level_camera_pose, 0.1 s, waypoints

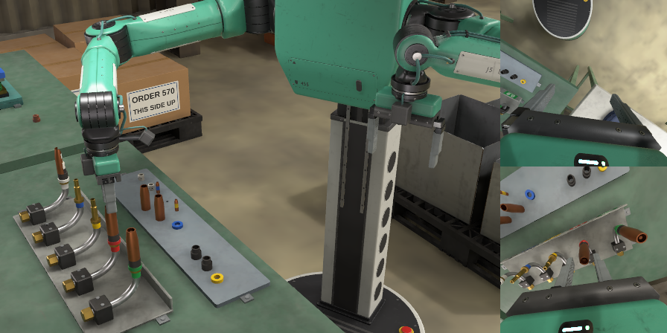R -301 692 1144, 0 100 0, 33 0 -94, 38. L 286 553 1086, 0 100 0, 85 0 -52, 110. Base. Camera 884, 0 47 88, 100 1 0
R425673536500600500533500406038 L572638521500600500585500448110 B500500500

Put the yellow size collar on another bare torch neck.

R432667535500600500542500409038
